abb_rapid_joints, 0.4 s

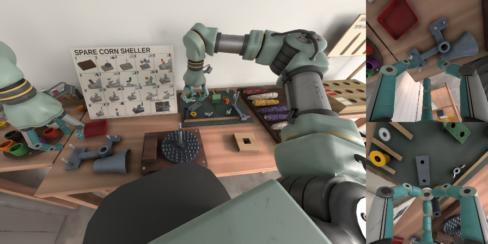R joints 110 43 -102 96 -112 109 27, 516 -249 77, 1 0 -100, -98 19 -1, 24, tips 0 -21 132, 17 9 132, -17 9 132. L joints 117 45 -99 113 -106 112 -72, 432 212 123, 0 0 -100, -21 -98 0, 46, tips 0 32 147, 27 -16 147, -27 -15 147. Torso joints 193. Base. Head -22 47. Camera 99 -30 428, 63 -25 -73, -37 -93 0
T_ROB_R: MoveAbsJ [109.7,43.2,-102.3,95.7,-111.5,109.1,26.8], vmax, fine, tool0;
T_ROB_R: g_MoveTo 23.5;
T_ROB_R: Set_thumb [0.0,-20.6,131.6];
T_ROB_R: Set_index [16.9,9.5,131.5];
T_ROB_R: Set_middle [-17.0,9.3,131.5];
T_ROB_L: MoveAbsJ [117.1,45.3,-99.3,113.1,-105.7,112.1,-72.5], vmax, fine, tool0;
T_ROB_L: g_MoveTo 46.4;
T_ROB_L: Set_thumb [0.0,31.5,146.8];
T_ROB_L: Set_index [26.9,-15.5,146.5];
T_ROB_L: Set_middle [-26.7,-15.5,146.6];
Set_torso [192.9];
Set_base [0.0,0.0,0.0];
Set_head [-22.0,47.1];

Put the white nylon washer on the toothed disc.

T_ROB_R: MoveAbsJ [114.7,41.0,-95.4,112.1,-106.6,114.1,43.9], vmax, fine, tool0;
T_ROB_R: g_MoveTo 8.5;
T_ROB_R: Set_thumb [0.0,-18.9,130.7];
T_ROB_R: Set_index [13.5,7.3,129.5];
T_ROB_R: Set_middle [-13.1,8.1,129.5];
T_ROB_L: MoveAbsJ [117.0,45.3,-99.3,113.1,-105.8,112.1,-72.4], vmax, fine, tool0;
T_ROB_L: g_MoveTo 47.1;
T_ROB_L: Set_thumb [0.0,31.1,147.1];
T_ROB_L: Set_index [27.7,-16.0,146.7];
T_ROB_L: Set_middle [-27.0,-15.7,146.7];
Set_base [0.1,-0.1,0.0];
